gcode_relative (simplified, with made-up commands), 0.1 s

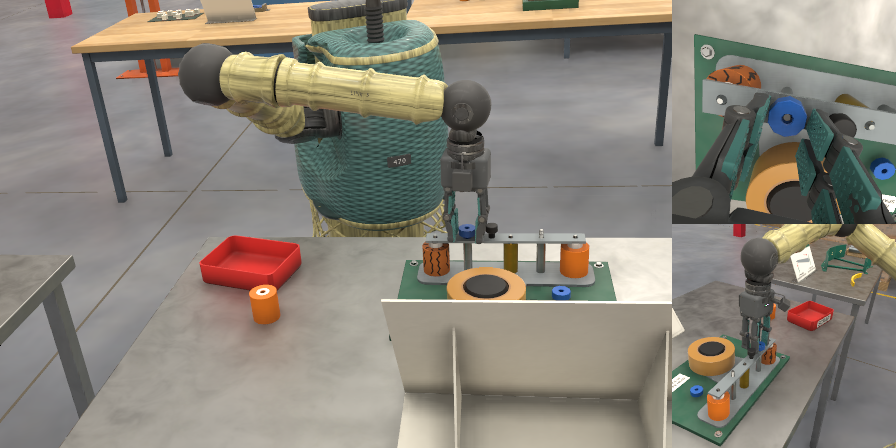R 737 -22 102, 0 -1 -100, 49 87 -1, 36. Camera 1928 -448 754, -89 14 -44, 20 97 -10

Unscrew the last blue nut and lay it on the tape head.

G91 G1 X-2.6 Y-1.7 Z-0.2 A0.0 B-0.3 C-11.5 S45.1
